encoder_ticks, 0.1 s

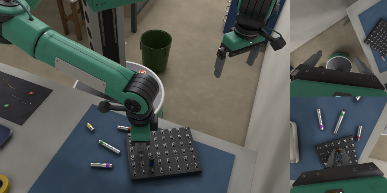R joints 98 26 -111 70 -77 76 -26, 726 -192 57, 0 0 -100, -91 41 0, 20. L joints 96 27 -87 79 94 -97 52, 680 137 179, 0 0 -100, 0 -100 0, 110. Torso joints 552. Camera 1106 -371 729, -59 30 -75, 44 90 1
3159,2349,788,2841,1169,2917,1757,20,3138,2357,1059,2946,3115,949,2643,110,552

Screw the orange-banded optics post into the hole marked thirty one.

3146,2352,814,2839,1149,2932,1421,20,3138,2357,1059,2946,3115,949,2643,110,552
